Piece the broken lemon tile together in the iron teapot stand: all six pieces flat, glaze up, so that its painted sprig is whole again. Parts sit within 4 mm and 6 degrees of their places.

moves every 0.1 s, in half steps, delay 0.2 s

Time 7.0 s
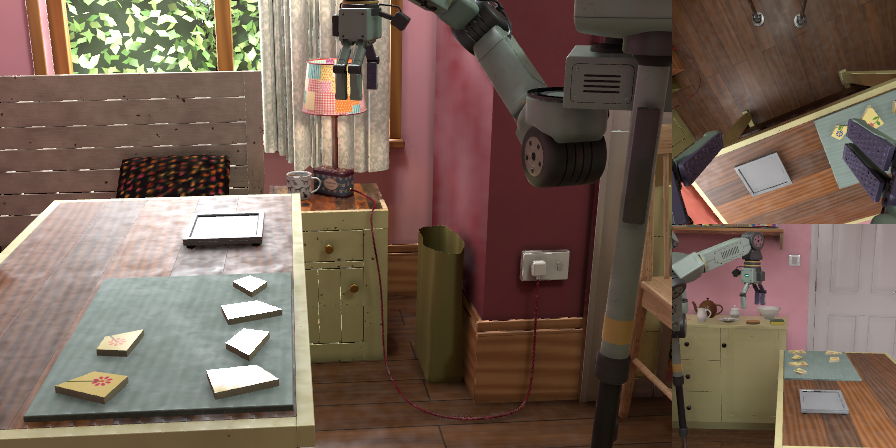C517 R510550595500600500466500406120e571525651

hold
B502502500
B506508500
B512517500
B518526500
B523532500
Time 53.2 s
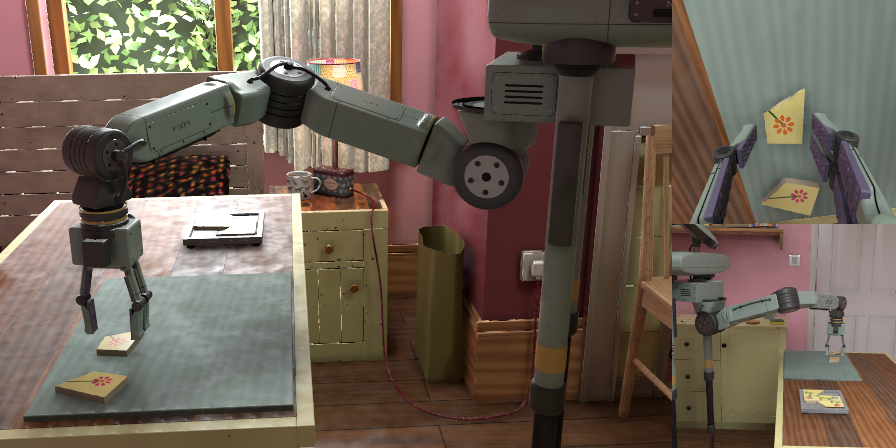C517 R420617505500600500599500489059e477547574

R500512500
hold
R500502500500500500482
hold
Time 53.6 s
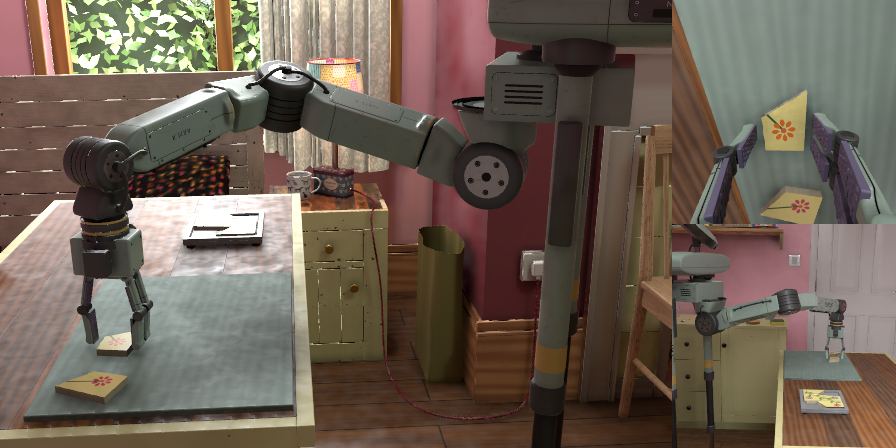C517 R420620505500600500599500489060e477548574

hold
hold
hold
hold
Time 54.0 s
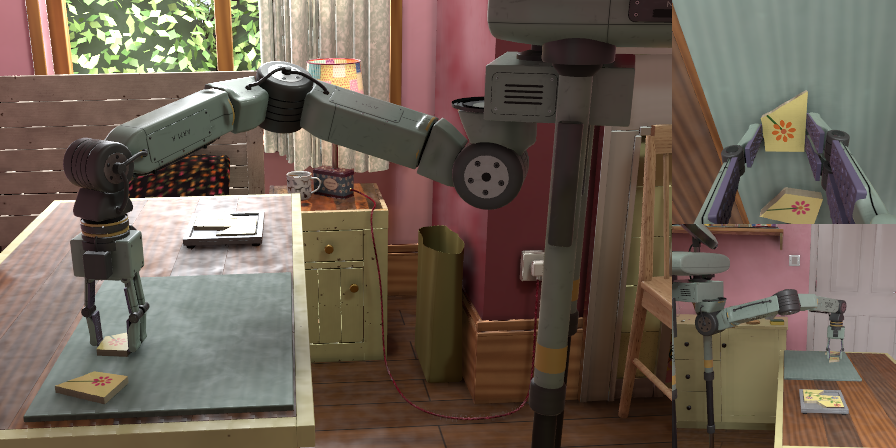C517 R420621505500600500599500489047e477548574

R500498500500500500493
R500490500
R500480500
R500464506500498500504
R502454514500496500500
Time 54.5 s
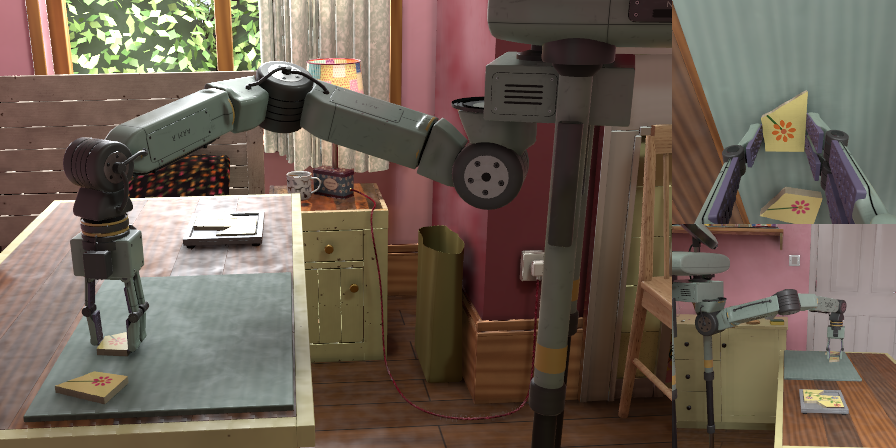C517 R420619505500600500599500489046e477547574

R506460532500490498500e512488528
R512472556500482498500
R518488584498472500500
R522494604498466500500
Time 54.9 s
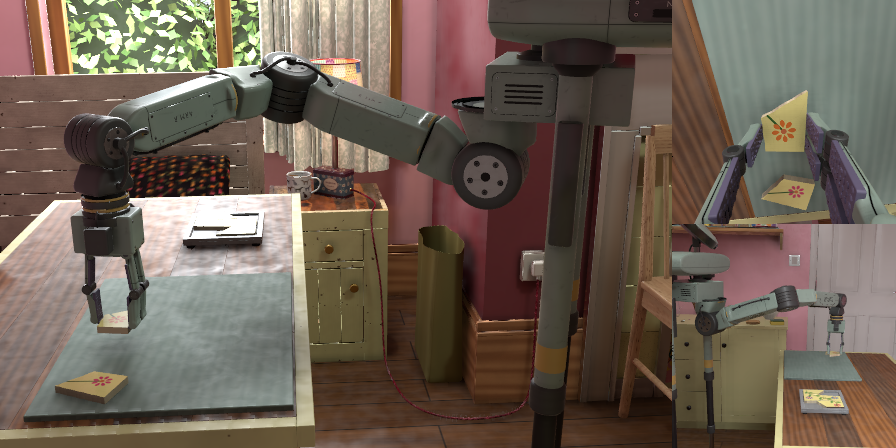C517 R420611510500600500600500494046e480544580

R524500618498462498500e540526604
R526500628498458498500e548534608
R526502630498456500500e556524600
R528500630500456500500e564512590
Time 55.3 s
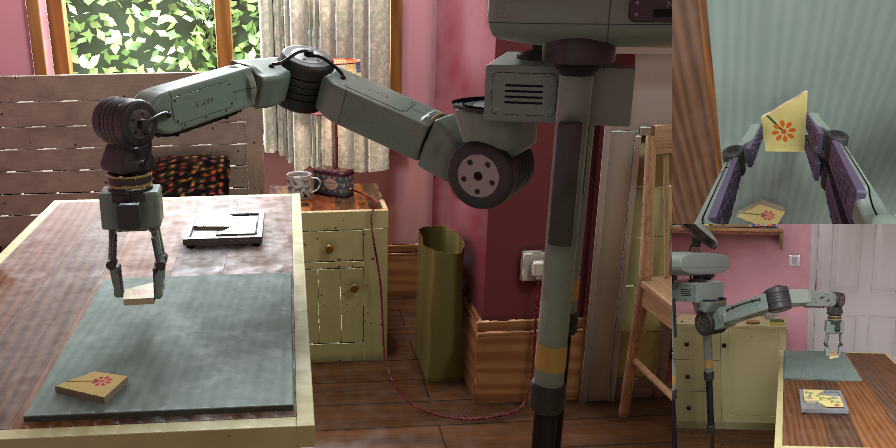C517 R425610532500600498598501519046e489547602

R528500630500458500500e566512580
R526500632500458500500e570516576
R526500632498456500500
R528500628498456500500
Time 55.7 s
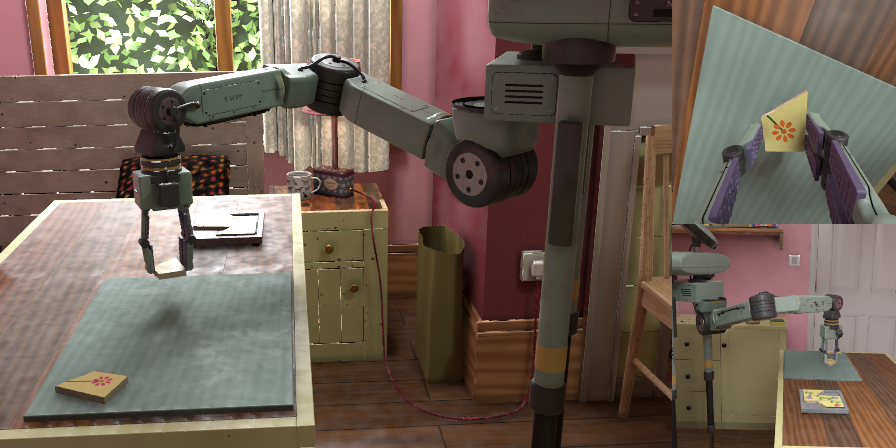C517 R431610559499600497587502549046e503549620

R528502628500456500500
R526500630500456500500
R526500632500456500500e570504538
R528500632498456502500
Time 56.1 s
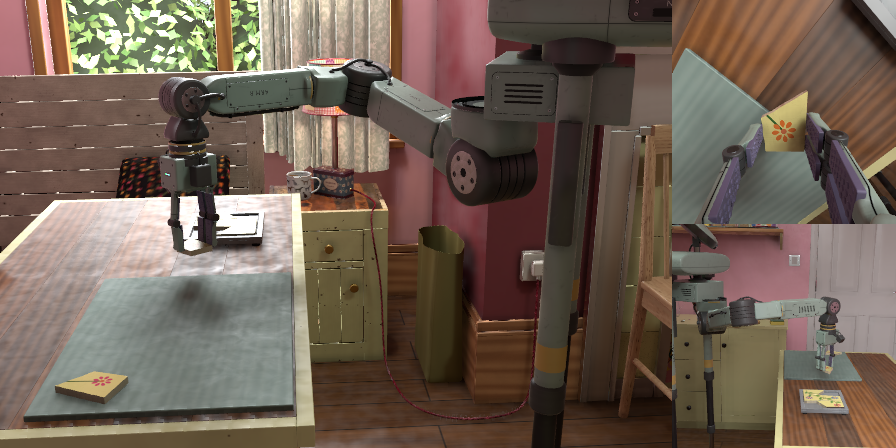C517 R436610586500600496567503574046e518553632

R528500628498458502500
R526500628500458502500
R526500632500456502500
R526500628500456502500
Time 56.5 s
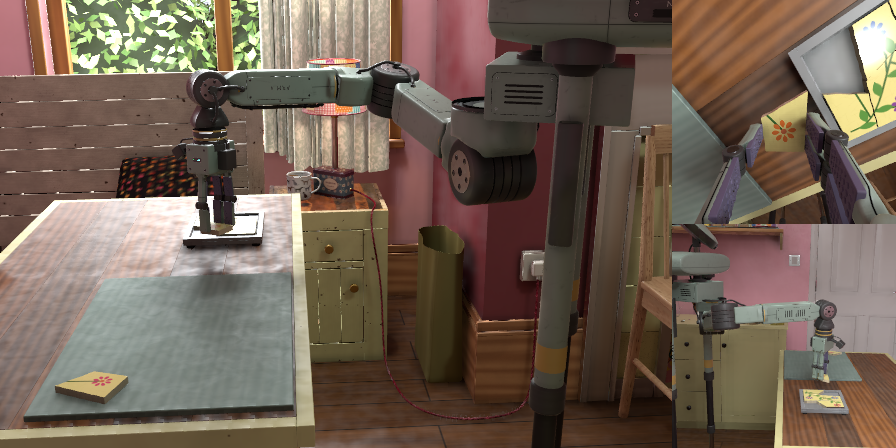C517 R442610614500600494541505591046e531556638

R526500624500458502500
R524500616500460502500
R520504594500468502500
R516508574500474502500
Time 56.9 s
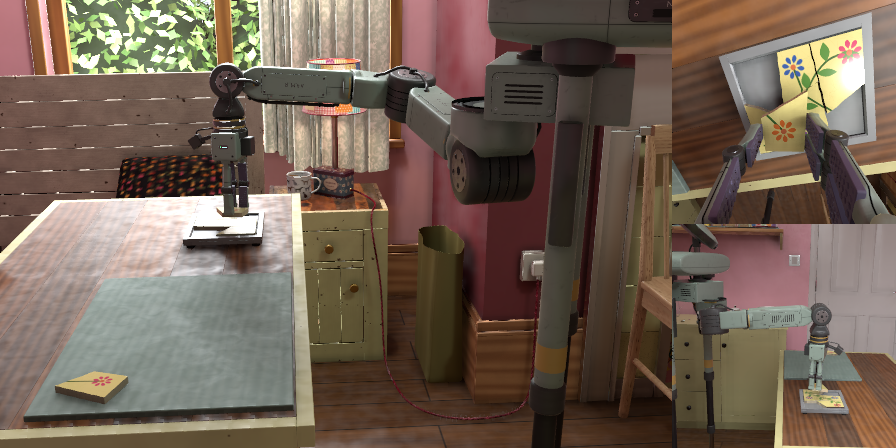C517 R447610641500600493512507599046e537559641

R510516548500484500500
R504520526500492500500
R500518510502496500500
R500510504
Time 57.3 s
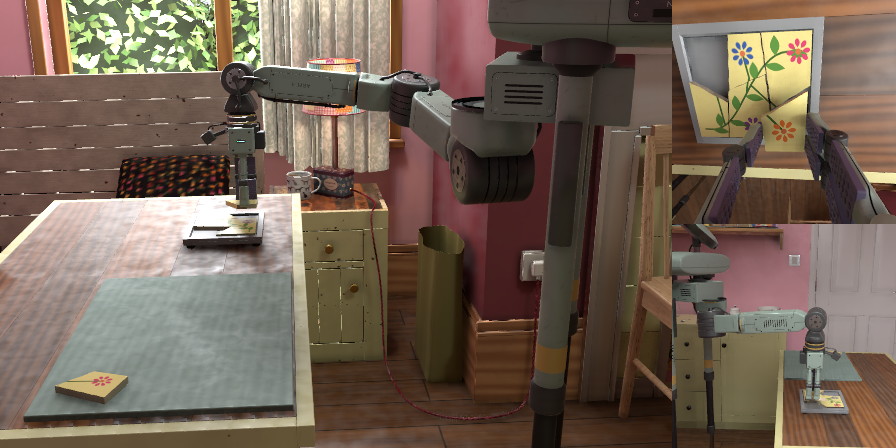C517 R450612655501600492496508600046e538561642

R500504500
hold
hold
hold
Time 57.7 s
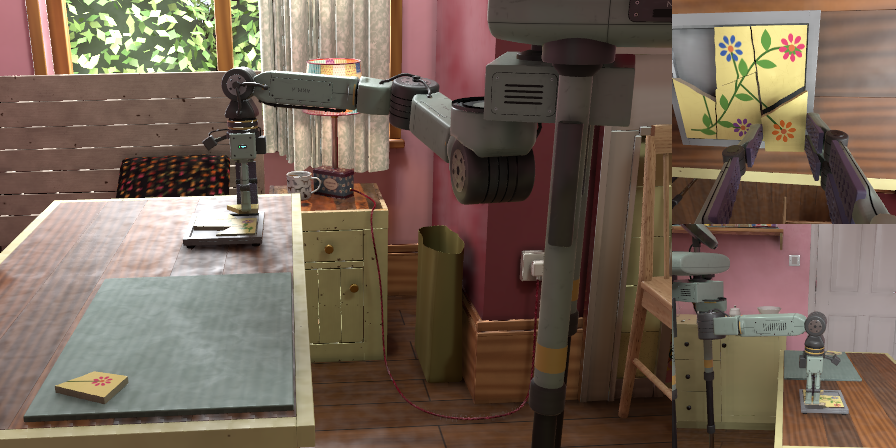C517 R450615656501600493494507600046e538562642

R498502498
R498506498
R500510498
R500510500
R500508500
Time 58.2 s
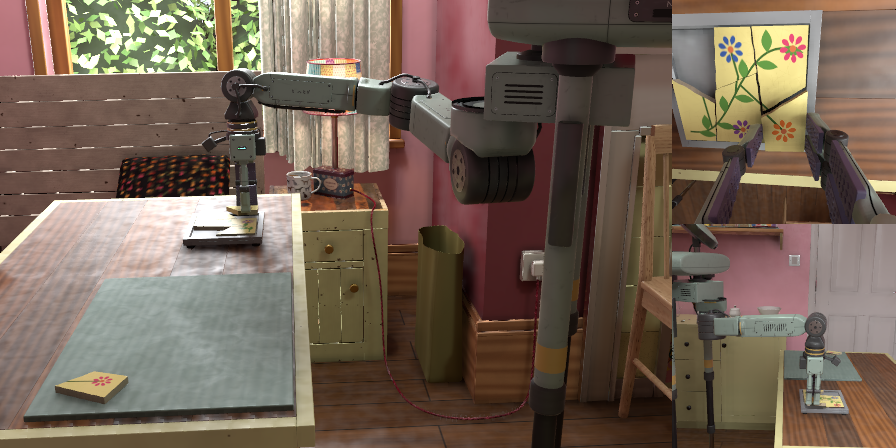C517 R450616655501600493494507600046e538562642

R498506498
R498506498
R498506498
R500506500
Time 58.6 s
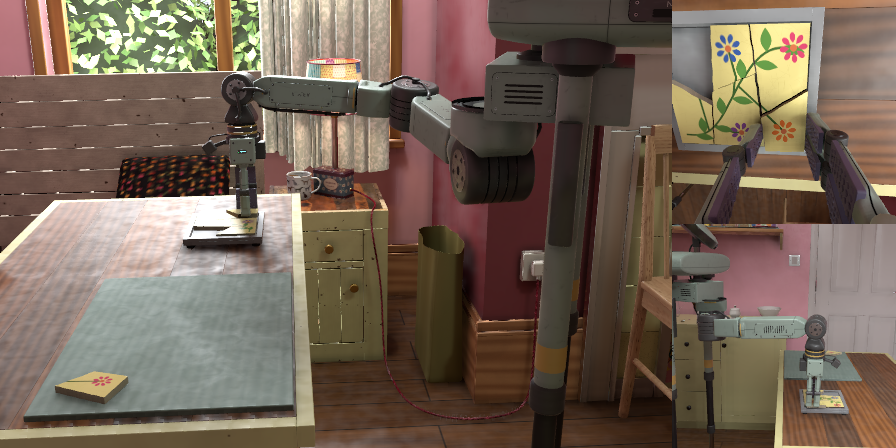C517 R450617655501600493494507600046e538563642

R500504500
R500502500500500500510
R500502500500500500508
hold
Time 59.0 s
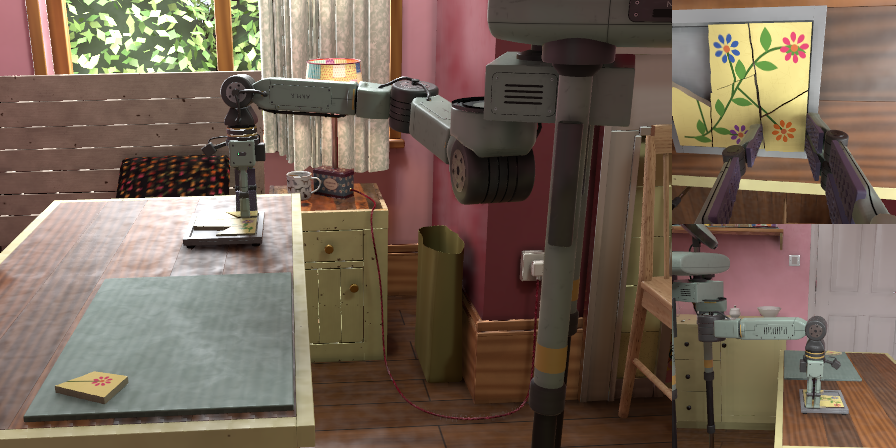C517 R450618655501600493494507600048e538564642

hold
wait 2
R500490500
R500480500
R500466494500498500500
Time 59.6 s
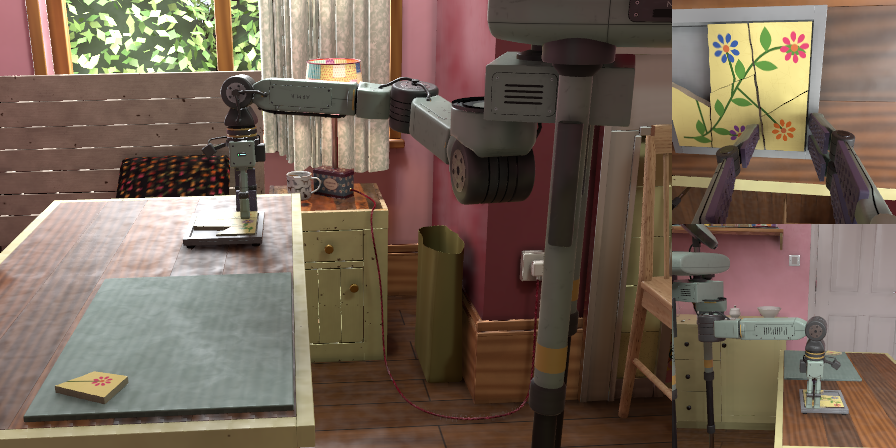C517 R450618655501600493494507600055e538563642

R498460486500494500511
R494462466500486502500
R490474446500476502500
R486488418500464502500
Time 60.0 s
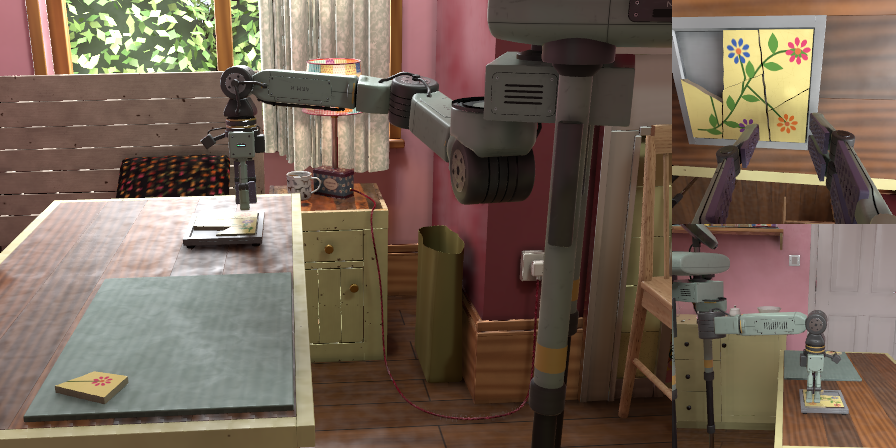C517 R450611653501600493491507599057e538560641

R482496394500454502500
R480502380500450504500
R478502370500446504500
R478500368500444504500
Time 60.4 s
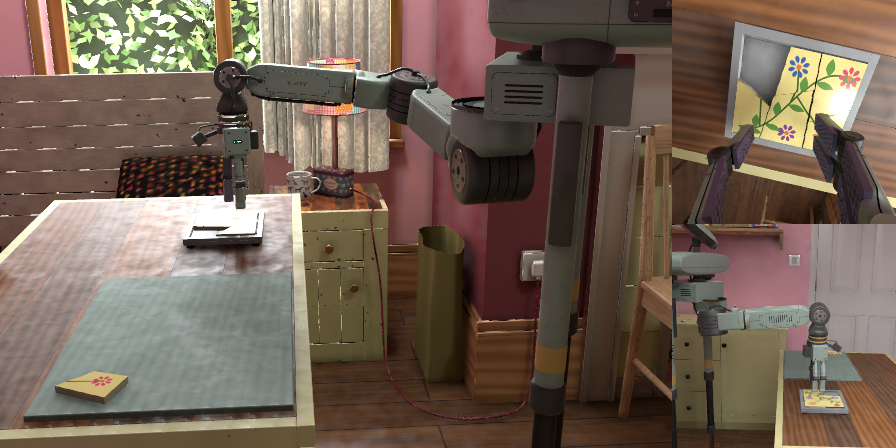C517 R447609635501600494464506593066e535559640

R478500368500444502500
R478500370500444502500
R478502372500444502500
R478502370500444504500
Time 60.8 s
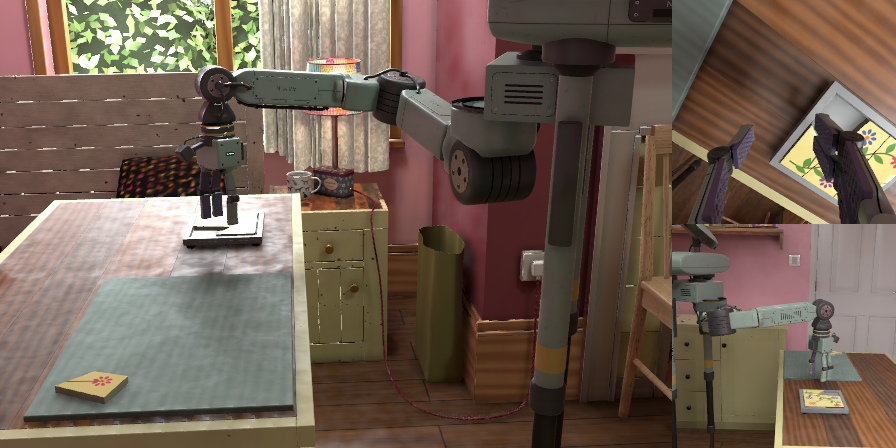C517 R442609607501600495430504571066e526559637

R478500370500444504500e428508462
R478500368500444502500
R478502368500444502500
R476502366500444502500
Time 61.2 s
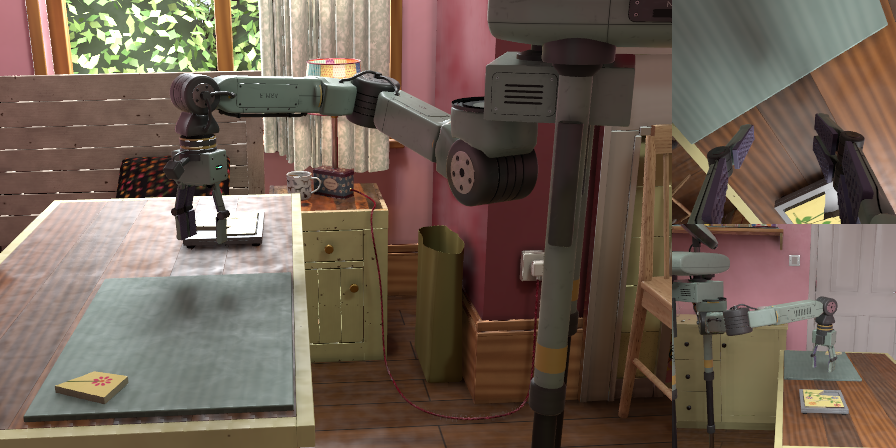C517 R437609580500600496407502538066e511559629

R478500370502444502500
R478500370502444502500
R478500370500444504500
R478500370500444502500
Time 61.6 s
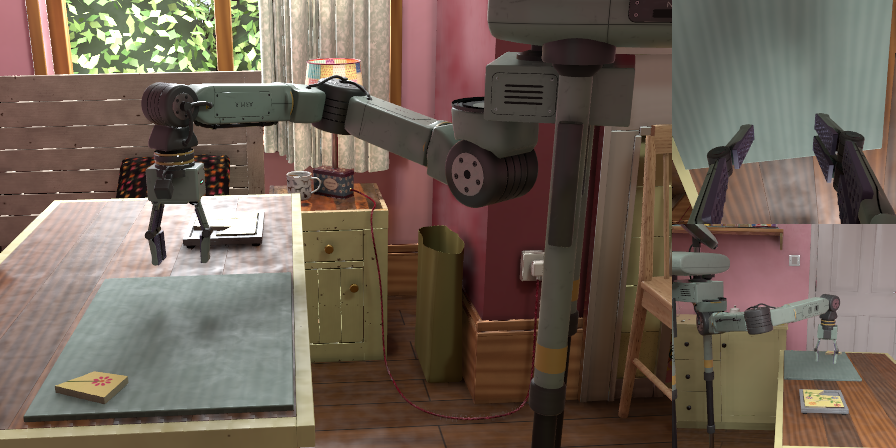C517 R433609552501600498400501497066e494559614

R478502368500444502500
R478502366500444502500
R478500370500444502500
R478500370500444502500
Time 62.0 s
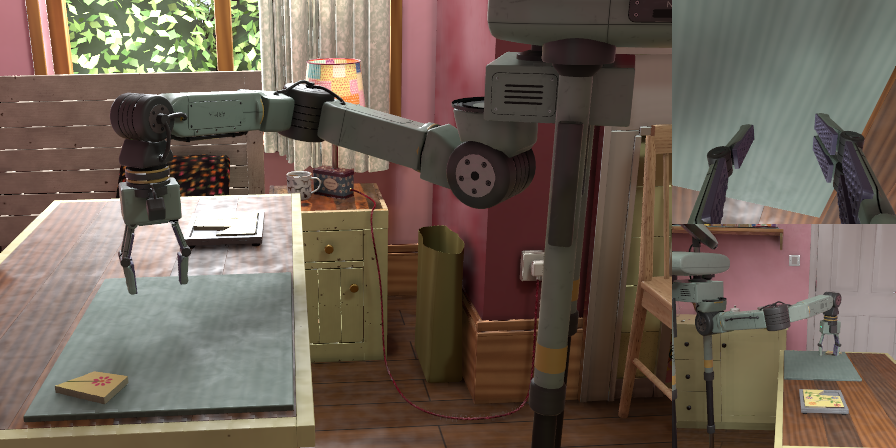C517 R428610524501600499410500457066e481559594

R476500370500444502500
R478502374500448502500
R480502384500452504500
R482506402500458504500
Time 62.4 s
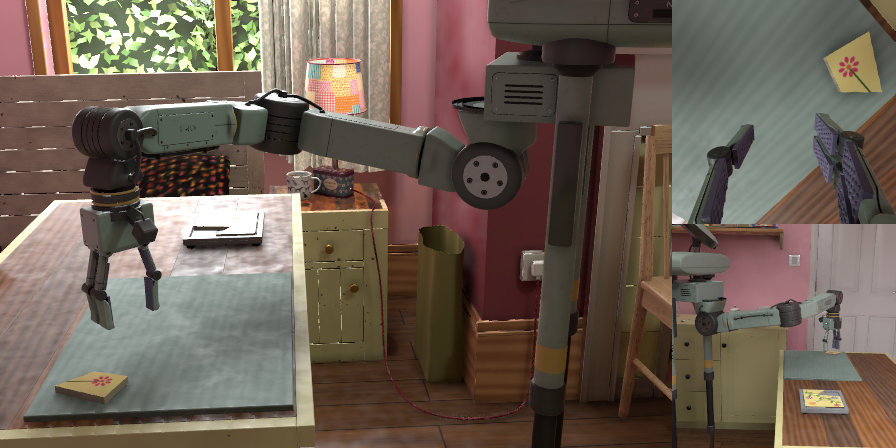C517 R424610497501600500434500425066e473560568

R486512424500466502500
R490520454500480502500
R494524476500490502500
R496520492
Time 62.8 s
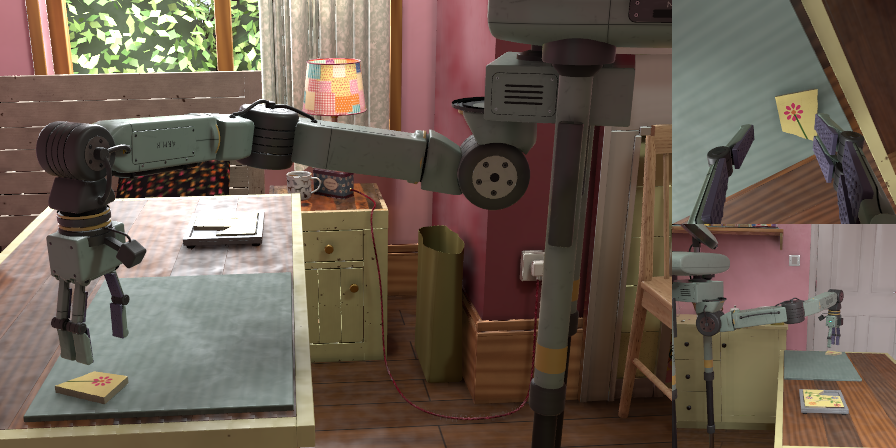C517 R421611477501600500458500409066e471561551

R498514498
hold
hold
R500500500
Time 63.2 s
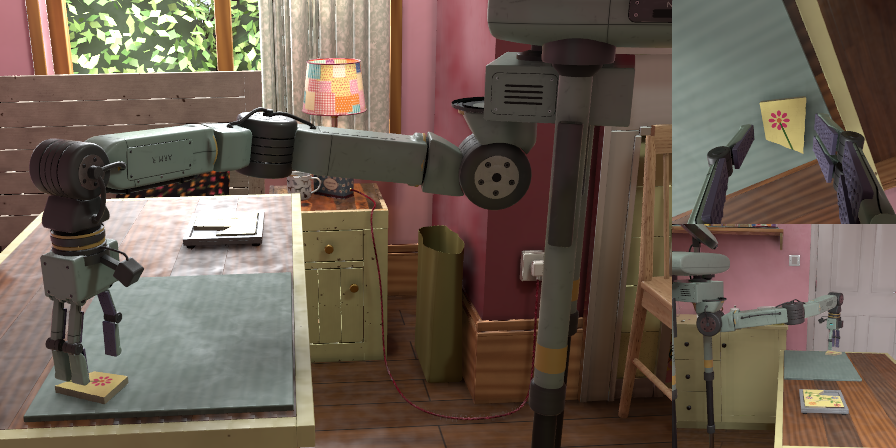C517 R420615476500600500460500408066e471563550

hold
R500502500
R500508500
R500516500
R500520500
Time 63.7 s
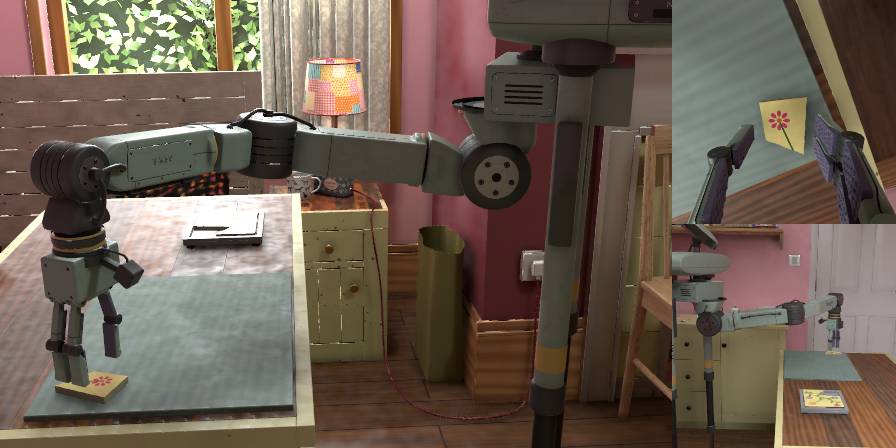C517 R420616476500600500460500408066e471563550

R500518500
R500514500
R500512500
hold
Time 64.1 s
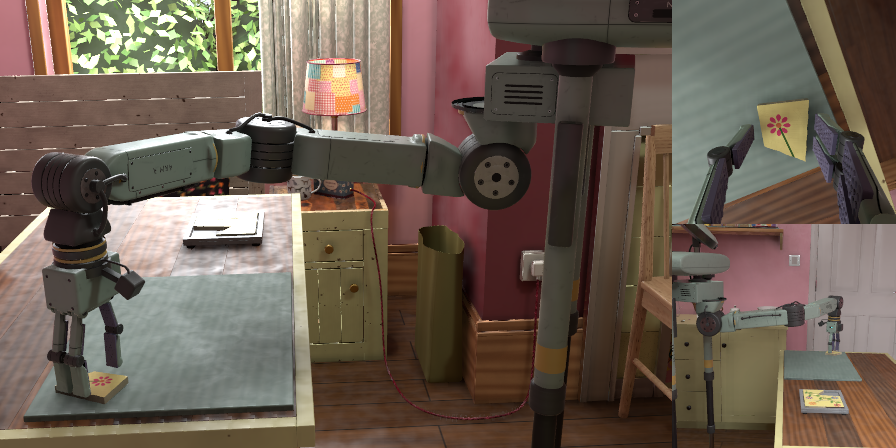C517 R420620476500600500460500408066e471565550

R500504500500500500483
hold
hold
hold
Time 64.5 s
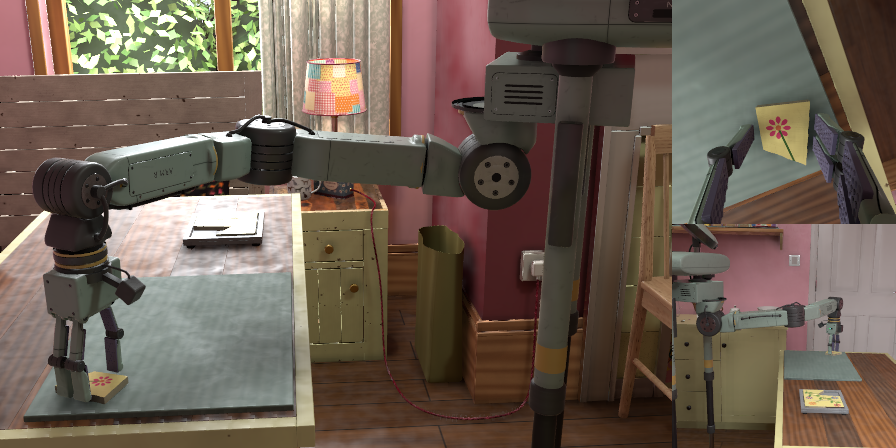C517 R420621476500600500460500408062e471565550

hold
hold
R500498500
R500490500500500500493
R500478502500500500504
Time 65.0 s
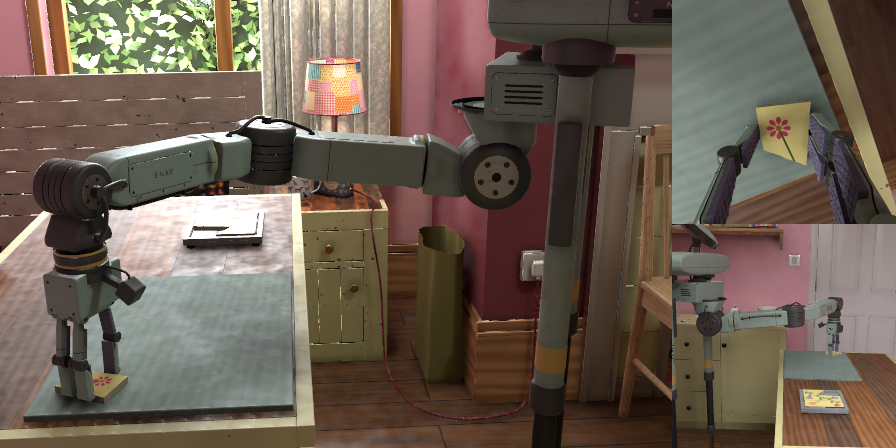C517 R420621476500600500460500408053e471565550

R500464506500502500500
R500454514500506500500
R504458532500518500500
R506470556500530500500
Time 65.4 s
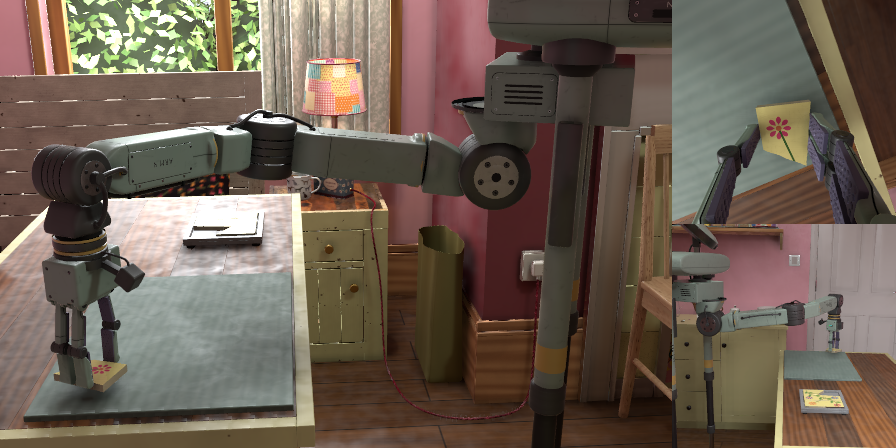C517 R420614477500600500458500409053e471562551

R506486582500544500500
R508496604500554498500
R510500622502564498500e516502608
R512500632502568498500
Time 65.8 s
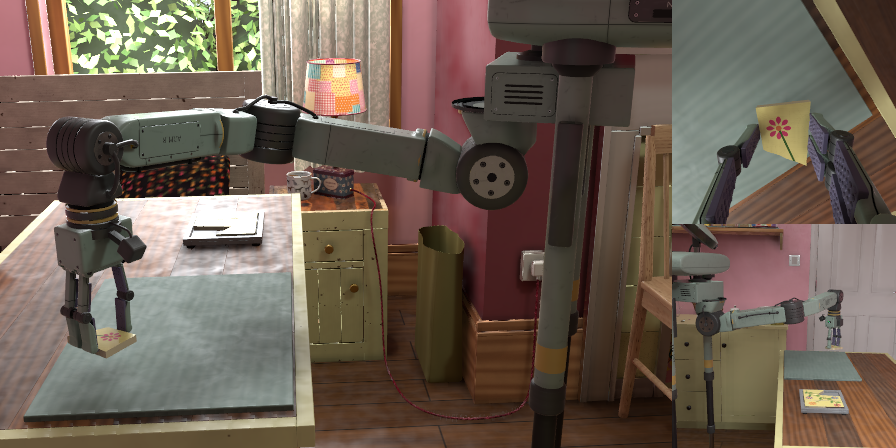C517 R422610493499600500434500425053e472559567

R512500634502570500500
R512500632502570500500
R510500632502570498500
R510500634502572498500
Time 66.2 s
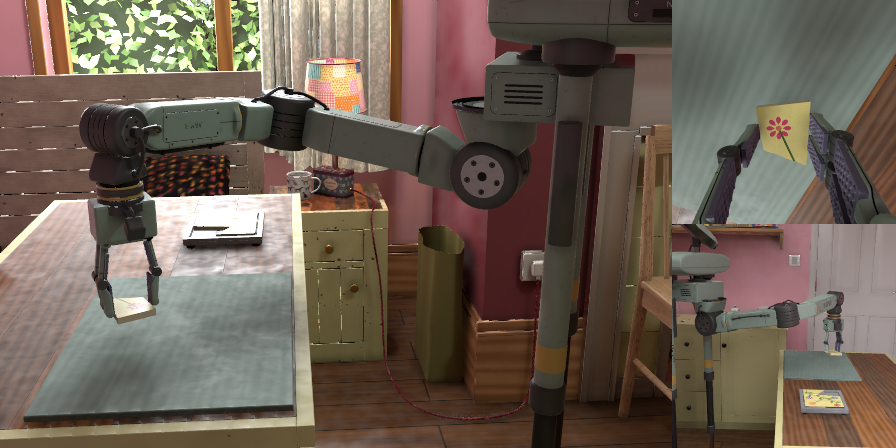C517 R424610520499600502406500466053e479559590

R512500632502570500500
R512500632504570502500
R512500632504570502500
R512500634502570500500
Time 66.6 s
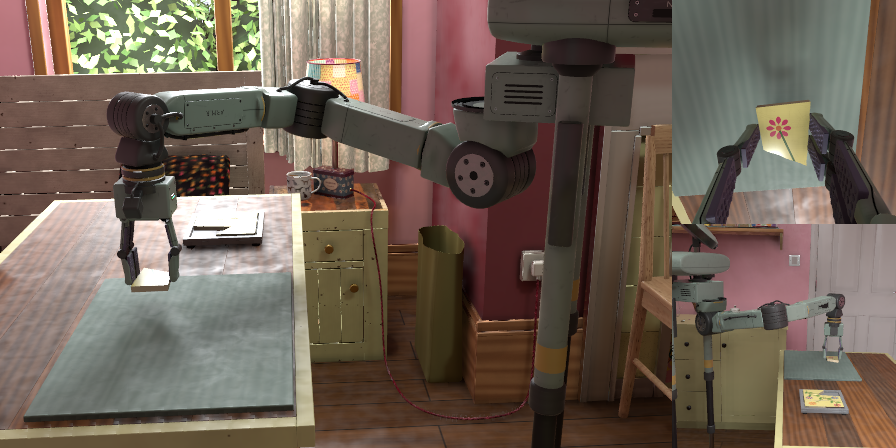C517 R426610547500600503401499516053e490557609

R510500630502568500500
R510498632502570502500
R512498630504570502500
R512498630504570502500
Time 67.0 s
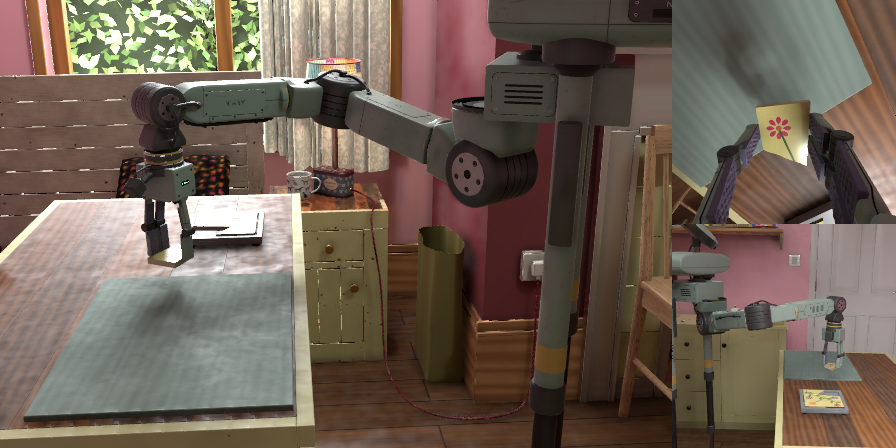C517 R428610575501600504422498563053e504556622

R510500628502568504500e554502538
R510500632502568504500e552504534
R512500628502566504500
R510500616504562502500
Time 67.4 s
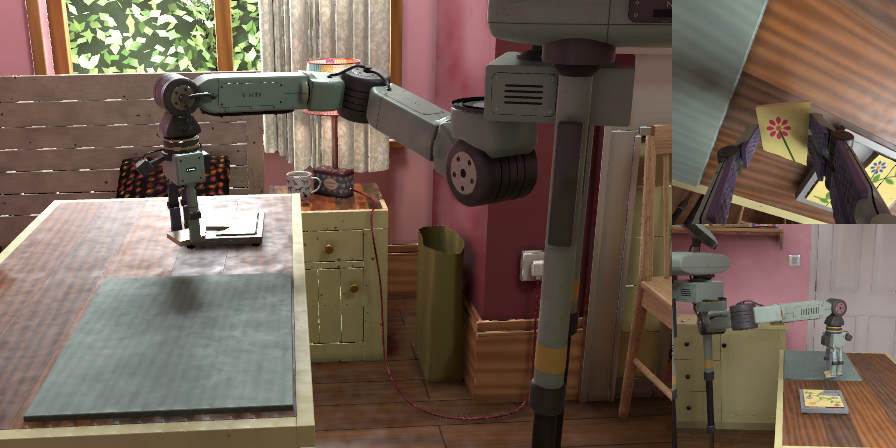C517 R431610603501600505462496593053e515556631

R508504596504552502500
R506508576502540502500
R504516548502526502500
R502520526502514502500
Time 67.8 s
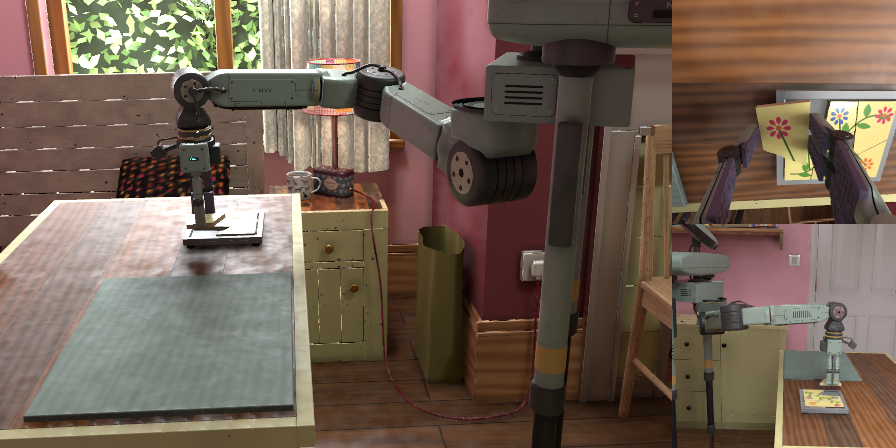C517 R433611624501600506500494600053e521556634

R500518510
R500510504
R500504500
hold
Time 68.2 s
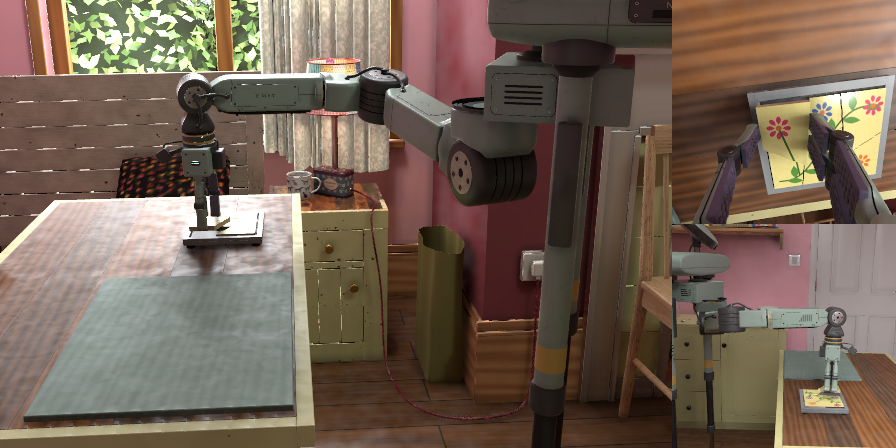C517 R433614627501600506506493600053e522557635

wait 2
R500502500
R500506500
R500510500
R500512500
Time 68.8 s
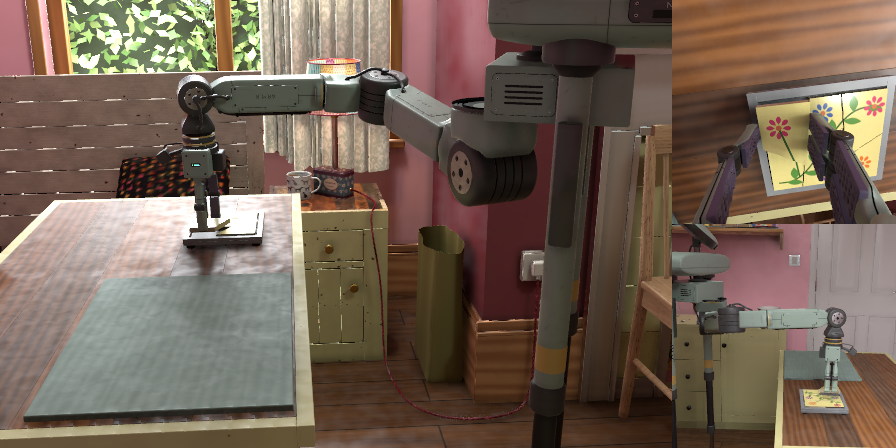C517 R433615627501600507506493600053e522557635

R500510500
R502506502
R502506502
R502506502
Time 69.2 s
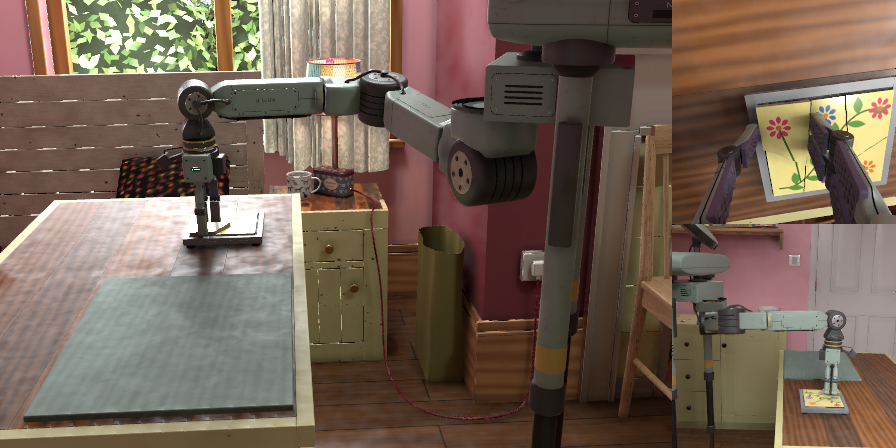C517 R433617627501600507506493600053e522558635

R500506500
hold
R500502498500500500510
R500500500500500500507
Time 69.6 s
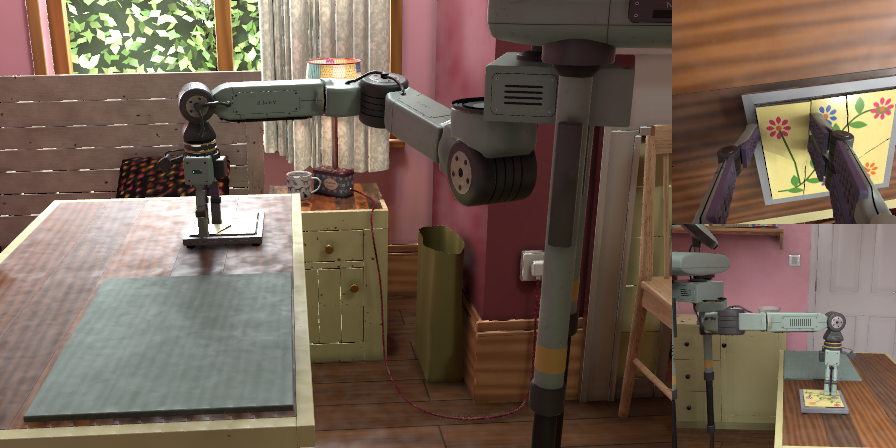C517 R433618628501600506506494600053e522559635

R500500500
hold
hold
hold
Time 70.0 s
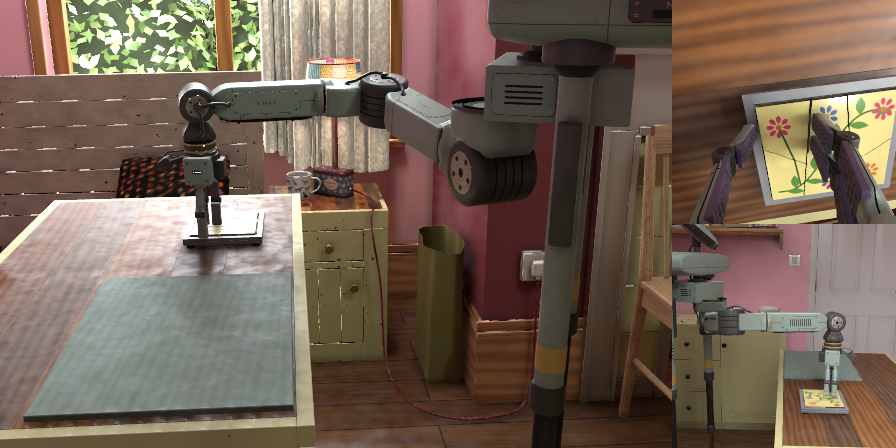C517 R433618628501600506506494600060e522559635

R500492500
R500480500500500500540
R504460498500500500540
R508446496498500500540
R520434488498500500540
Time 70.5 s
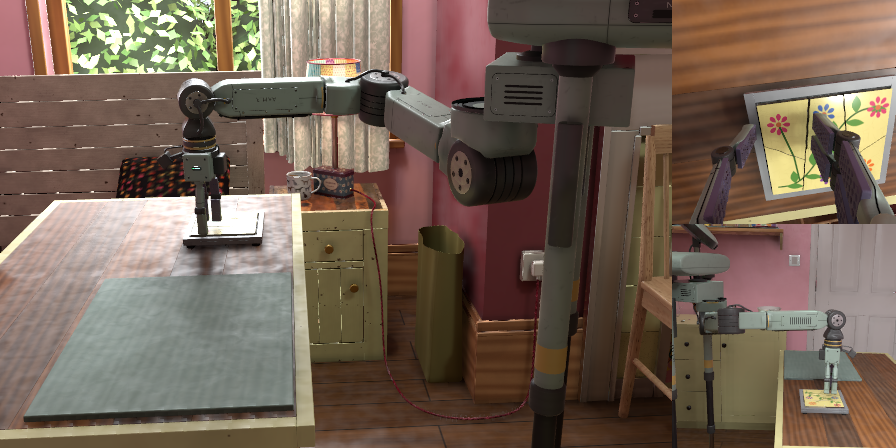C517 R433614627501600506506494600066e523557635

R534430480496500500540
R550422472496500500538
R558420468494502500500
R554428468494500500500
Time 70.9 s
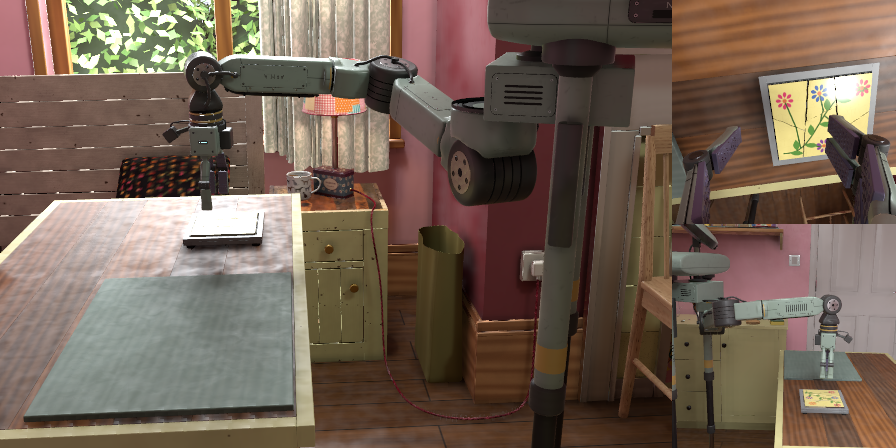C517 R440600624500600504506496600100e528550636

R546442474494500498500
R532462482494500498500
R518480490
R506492496
